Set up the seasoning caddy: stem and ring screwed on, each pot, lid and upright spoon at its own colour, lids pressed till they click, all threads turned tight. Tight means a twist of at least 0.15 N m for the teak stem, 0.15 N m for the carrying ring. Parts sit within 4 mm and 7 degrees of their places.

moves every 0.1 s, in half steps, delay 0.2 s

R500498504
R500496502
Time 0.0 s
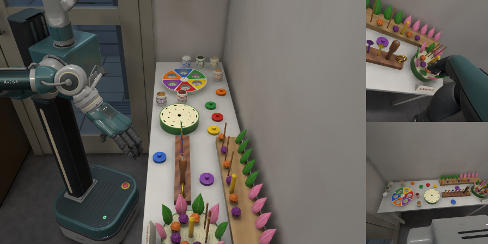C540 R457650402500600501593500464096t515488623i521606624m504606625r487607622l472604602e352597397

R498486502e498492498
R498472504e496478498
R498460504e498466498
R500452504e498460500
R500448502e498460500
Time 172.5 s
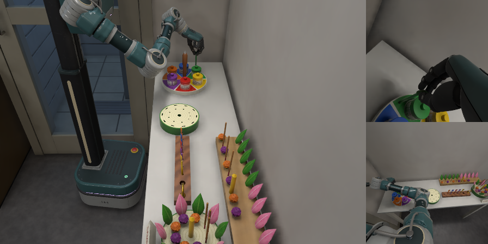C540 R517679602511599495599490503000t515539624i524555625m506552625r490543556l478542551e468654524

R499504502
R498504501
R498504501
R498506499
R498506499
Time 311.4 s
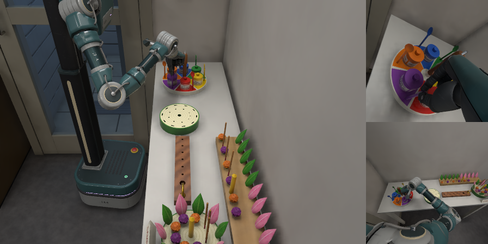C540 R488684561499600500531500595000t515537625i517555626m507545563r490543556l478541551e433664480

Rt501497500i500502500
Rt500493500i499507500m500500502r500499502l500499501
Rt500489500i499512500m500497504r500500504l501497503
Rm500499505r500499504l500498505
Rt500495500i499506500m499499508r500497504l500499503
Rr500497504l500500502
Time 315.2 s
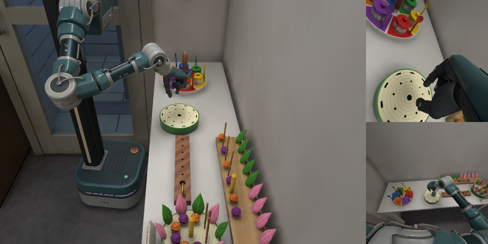C540 R491675501503600492569504572012t515527625i515567626m506543574r490540566l478539560e404640452

R504506397495522496500
R503506397495522496500
R503506397494524498500e475494499
R503506397494524498500
R503506397495524496500
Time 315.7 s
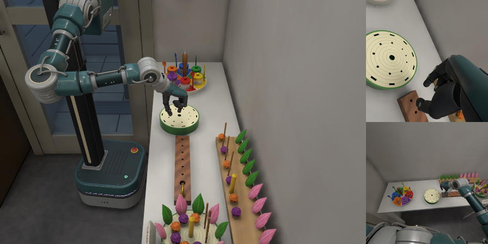C540 R493677473504599487583504556012t515527625i515567626m506543574r490540566l478539560e393630448

R503504397495524496500
R503504397495524496500
R504506397495522496500
R505506395495522496500
R503504397494524498500
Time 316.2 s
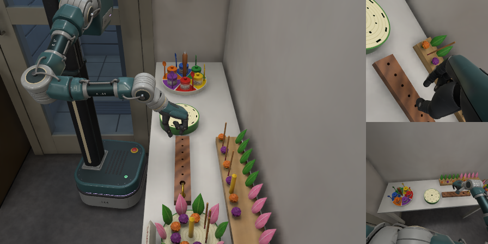C540 R495679441503598483594503534012t515527625i515567626m506543574r490540566l478539560e391631449

R503504397494524498500
R503504397495524496500
R502504399495522496500
R501508409495520496500
R503510424495518496500
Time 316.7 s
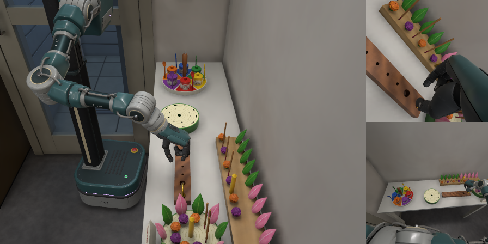C540 R497681413501598479599502513012t515527625i515567626m506543574r490540566l478539560e397631448

R502518449496512499500
R499522473496506499500
R498514491
R498502501498502499500
R497498503
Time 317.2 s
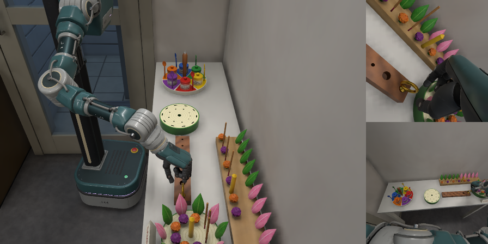C540 R498686399501597476600500504012t515527625i515567626m506543574r490540566l478539560e402634449

hold
R501500504t500503500i500496500
R514508510t499505500i500494500
R525520513i500494500
R520532510t500505500i501493500
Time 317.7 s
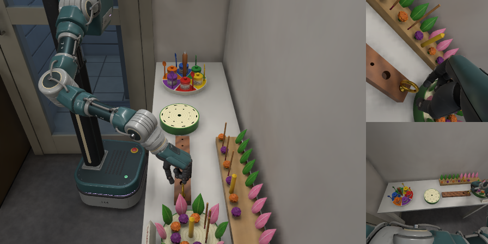C540 R498686400500597476600500503010t515529625i515565626m506543574r490540566l478539560e403634449

R507540506t500505500i501494500
R497538503t500505500i501493500
R497528503t500505500i501493500
R497514503t500505500
Rt500505500
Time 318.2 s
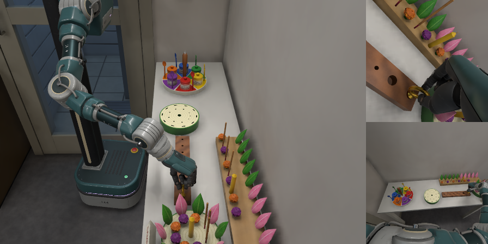C540 R502696401500597476600500503000t515537625i516554626m506543574r490540566l478539560e408640452

Rt500502499i500497499
Rt501506498i501493498m500500499r500500499l500500499
Rt501510496i501489496m500500497r500500497l501500497
R499496502t502512496i502489496
R499488502t501513495i502488495m500500497r500500497l501501497
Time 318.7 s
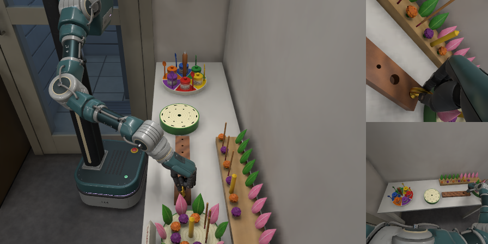C540 R502697401500597476600500503000t515538625i517550625m506543574r490540565l478539559e408640452

R497478503m500500497r500500497l501501497
R497462503m500500497
R497454503m500500497r500500497l500500498
R497458503m500500497r500500497l500500498
R497470503t502512496m500500497l500500498
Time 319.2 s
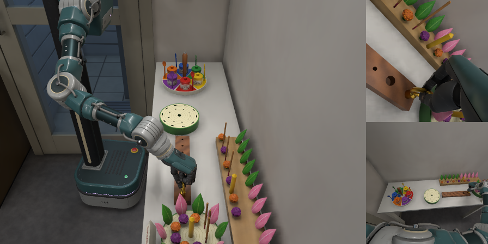C540 R502692401501597476600500503000t514540624i517549625m506543569r491540561l479540554e407639452

R498482501m500500497r499501498l500501498
Rm500500497
Rm500501498r500501499
Rr500501499l500501499
R498496508500498500500m500501499
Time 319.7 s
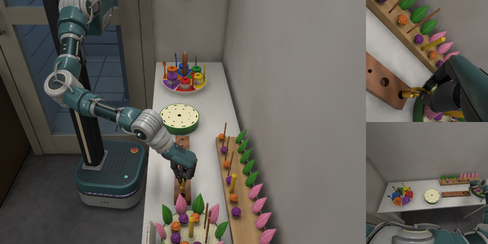C540 R502687401500597476600500503000t514539624i517549625m506544564r490541557l479541552e406636450

R499494525502496501500r500501499
R500488544502494501500r500501499
R500482566502490501500
R499478585501486502500r499501499e473484494
R501476598503484503500e475480493
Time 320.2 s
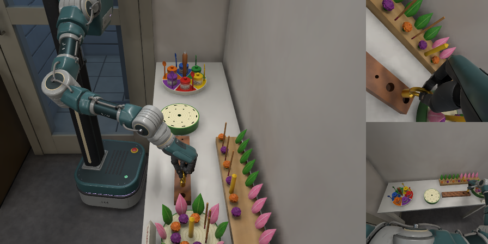C540 R502686407501597477600501506000t514539624i517549625m506545563r490542556l478542551e404636450

R503476605504482501500e481486494
R502476609506482502500r500501500
R500474608506482502500
R503472607503482503500
R502474609503482503500
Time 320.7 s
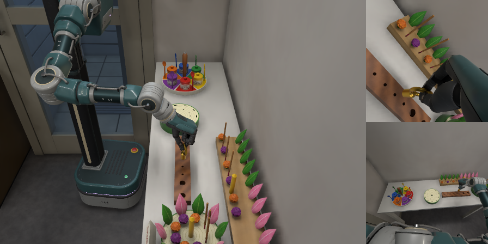C540 R502679436503598480597502523000t514539624i517549625m506545563r490543556l478542551e397631448

R502474609506482502500
R503476607506484502500
R503476607506484502500
R503474607506482502500
R503474607503482503500
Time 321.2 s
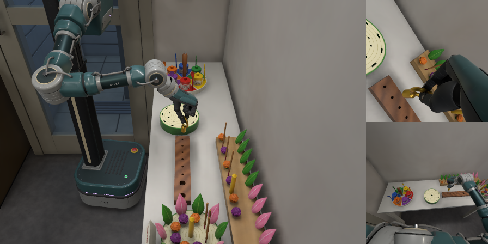C540 R503673465503599484592503539000t514539624i517549625m506545563r490543556l478542551e400631448

R502474609503482503500
R504474609506482502500
R503476607506482502500
R503476607505482504500
R502474609503482503500
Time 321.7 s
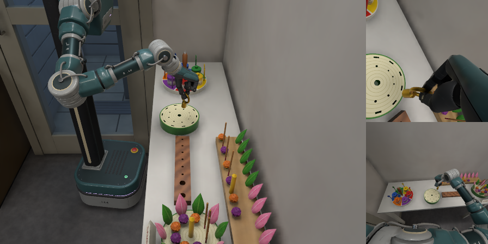C540 R504666493504599488584503554000t514539624i517549625m506545563r490543556l478542551e411638452

R504474609504482501500
R502476609506484502500
R503476607506484502500
R503474607504482501500
R502474609503482503500
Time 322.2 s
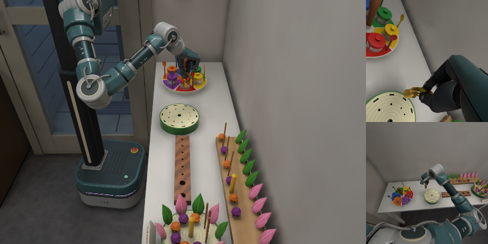C540 R504661519503600492576503565000t514539624i517549625m506545563r490543556l478542551e426645459

R502474609505482504500
R503476607506482502500
R503476607504482501500e570510568
R503476607504482501500
R502474609506484502500
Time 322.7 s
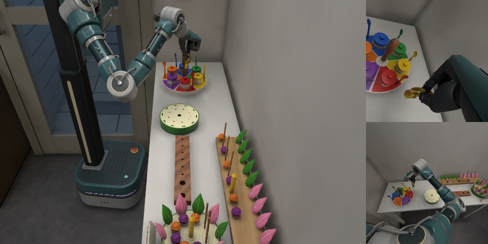C540 R505654547502600496564502577000t514539624i517549625m506545563r490543556l478542551e446649474

R502474609504484501500
R503476605504484501500
R501486590504486501500
R501496569504488501500
R499506541
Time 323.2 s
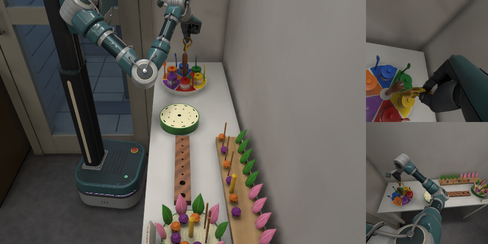C540 R506648577500600500550500587000t514539624i517549625m506545563r490543556l478542551e465648497

R498512520
R498510508
R499504504500500500500
hold
hold
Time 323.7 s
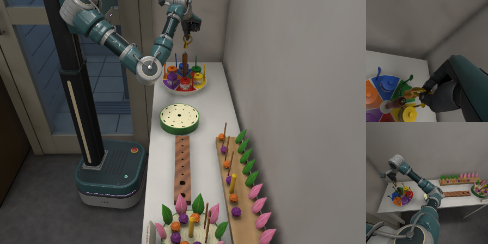C540 R506650583500600501547500588000t514539624i517549625m506545563r490543556l478542551e466649501

R497502497
R496508493
R497510489
R496510491
hold
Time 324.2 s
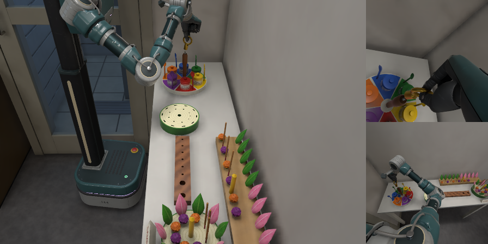C540 R506651582500600500547500588000t514539624i517549625m506545563r490543556l478542551e466649500

hold
R499498502
hold
hold
hold
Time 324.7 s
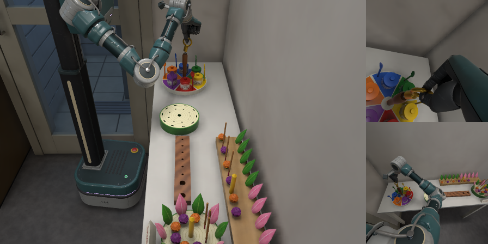C540 R506652580500600500547500588000t514539624i517549625m506545563r490543556l478542551e464650499

R497498503
R495498503
R493498502
R495500503
R497504503
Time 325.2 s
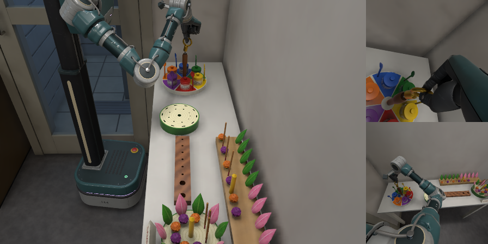C540 R505652580500600501547500588000t514539624i517549625m506545563r490543556l478542551e464650499

hold
R498504501
R498506501
R497506503
R494506507
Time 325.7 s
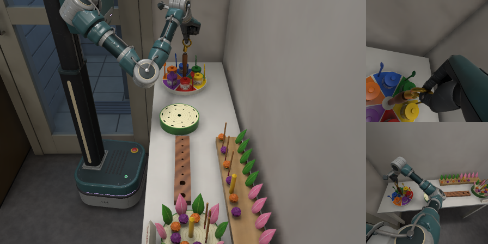C540 R505653580500600501547500588000t514539624i517549625m506545563r490543556l478542551e464651498

R490506507
R489506509i502490496
R490504507
R492506506
R495506505
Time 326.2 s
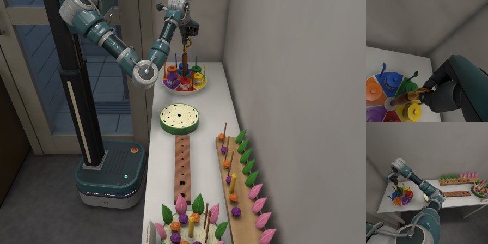C540 R503655581500600501548500588000t514540624i517549625m506545563r490543556l478542551e463652499

R497506503i501489496
R498504501
hold
Rt502510497i502490496
R499500504t501507498i501493497
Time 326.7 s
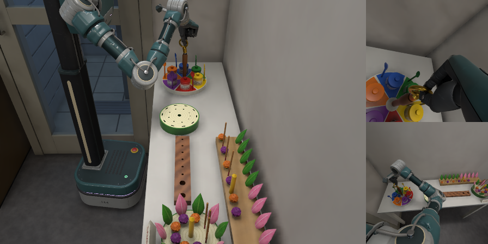C540 R503656582500600501547500588000t514540624i517549625m506545563r490543556l478542551e462653499

Rt501506498i501495498m500500502r500499501l500500501
R497498503i500496499m500500503r500499502l501499502
R498494501t502507498i501495498r500499502
R498492501t501508498i501493498
R499488502i502491497
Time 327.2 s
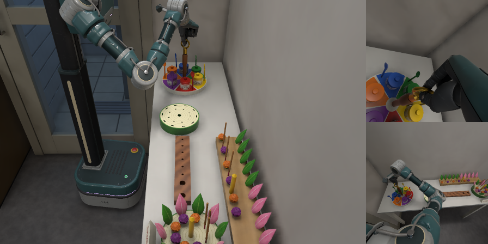C540 R503656582500600501547500588000t514540624i517551625m506545565r490542557l478541552e462653499

R499486502m500500499r500501499
R499486504t502509497i502489496l500501499
R498500501t502511496i501488495m500500498
Rt502512496r500500499l500501499
Rr500500499l500500499
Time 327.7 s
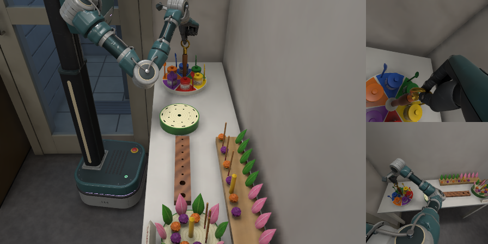C540 R503655582500600501547500588000t514539624i517550625m506545564r490543557l478542552e463652499

Rm500500499
hold
Rr500501499
R497500503t501507498i501493498
R497504503t500502500i500498500r500499500
R500506494500498500500t500499500i500501500r500499501
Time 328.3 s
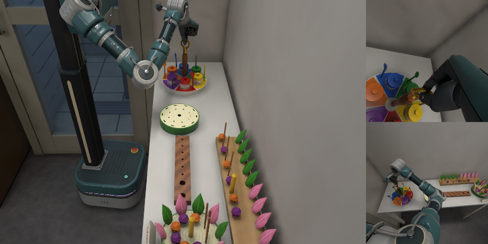C540 R503655582500600501547500588000t514539624i517549625m506545563r490543556l478542551e463652499

R504504464498494499500t500499500
R503502438498492501500t501498500i500502500
R490500435500490500500i499504500
R472502446500490500500t501494500i499508499m500499503r500499502l500499501
R455502468500492500500t501489500i499514497m500500506r500497503l501497503
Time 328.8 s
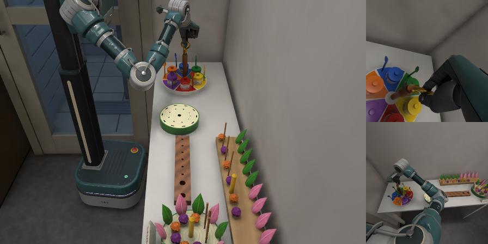C540 R503656574499600500543500590000t514537625i516554626m506545563r490542557l478542551e459652491

R447500497500492500500t500485499i499520495m500497505r500499506l501498505
R457500533500490500500t501483499i500525494m500500506l500499503
R480500555499488502500t500487500i501520496m500500506r500500503l500500502
R510498559499488502500r500500502l500500502
R534498547500488500500t500497500i503505500r500500502
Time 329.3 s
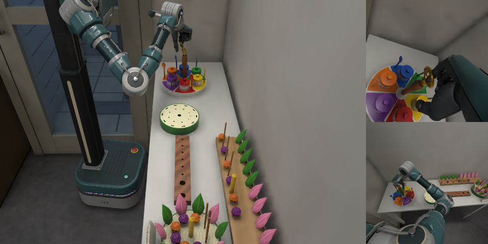C540 R494656572500600500536500593030t515519624i513585622m506543570r490541563l478539556e457653490

R548500520500488500500i502500503r500500502
R551500483500490500500i500490504r500500502l501500502
R534498456501492498500i499488504
R507498446501490498500
R475500455500490500500l500500501
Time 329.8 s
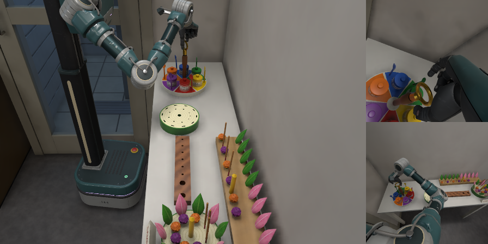C540 R503656577499600500527501596037t515514624i515589623m506544574r490540565l479539558e463650495

R453500474500490500500i500498500
R446500505500490500500
R447502533499488502500i503494500
R466502555500488500500i503495500
R499500560498488499500
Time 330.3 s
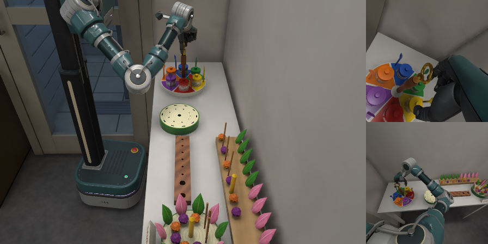C540 R498656569499600500519500598033t515514624i513581625m506543574r490540566l479539559e458651488

R534500547498488499500i502498500
R554500522500490500500i501500500
R553500488502490501500i500501500
R538500463500490500500i499502500
R510498449500490500500
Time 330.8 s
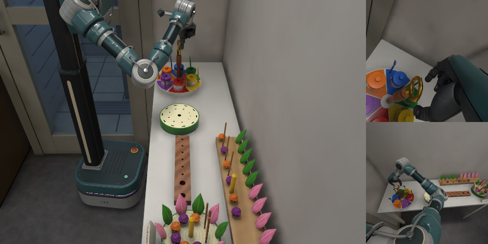C540 R502656579499600500510500599031t515514624i516578625m506544574r490540566l479539559e464649496

R483498451500490500500
R456500471501490498500e474512474
R447500497498490499500
R454500529498490499500
R474500549500492500500
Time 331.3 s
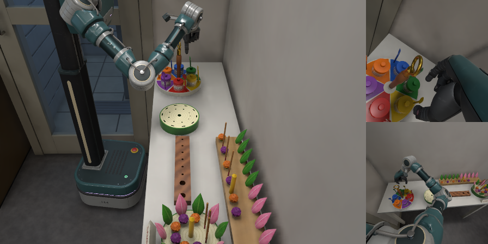C540 R501656567500600501500499600032t515514624i515579625m506544574r490540566l479539559e460649489

R500502558499490502500
R525500551500490500500i501500501
R549500526500490500500
R555500495500490500500
R543500467500490500500
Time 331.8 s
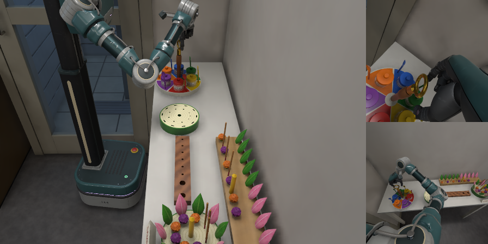C540 R499657578499600500492500600032t515514624i515580625m506544574r490540566l479539559e465649497

R518498451501490498500
R485498450501490498500
R462500464500490500500
R448500491500492500500
R450500521500492500500
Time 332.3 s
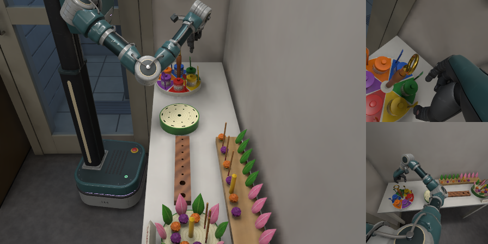C540 R507656570500600500483500599032t515514624i515579626m506544574r490540566l479539559e466646494

R468500547498490499500
R491500560499488502500
R517500557499488502500i502503500
R542500535500490500500
R550500500500490500500
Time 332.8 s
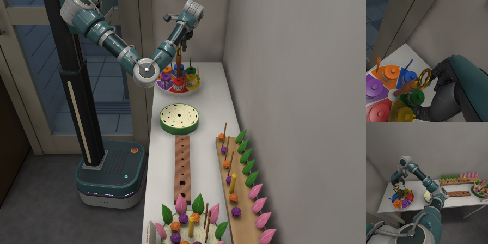C540 R499657576499600500474499597032t515514624i515579626m506543574r490540566l479539559e467647499

R542500477500492500500
R523500479
R504500495501498498500
R497498503
hold
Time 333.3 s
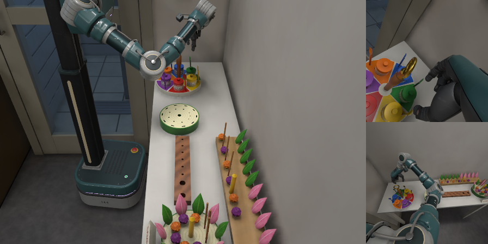C540 R509657575499600500468499595032t515514624i515580626m506544574r490540566l479539559e470644501

R496498501498500499500
R482496489
R471492479
R470494473
R473498469
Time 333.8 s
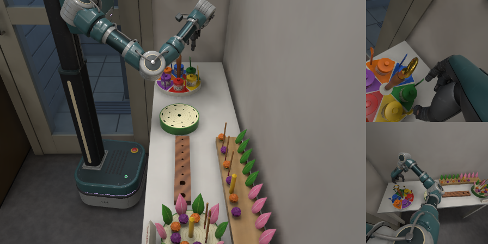C540 R508656575500600500467500594032t515514624i515580626m506544574r490540566l479539559e470644500

R468500466
R456500471
R445500490i500499500
R444500515500498500500
R463500543
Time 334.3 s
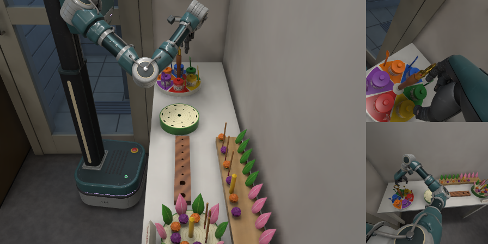C540 R498656565500600500468500595032t515514624i515579626m506544574r490540566l479539559e462647490

R492502558
R524500555499498502500i500503500
R544500534
R554500501i500503500
R545500473501498498500i499503500
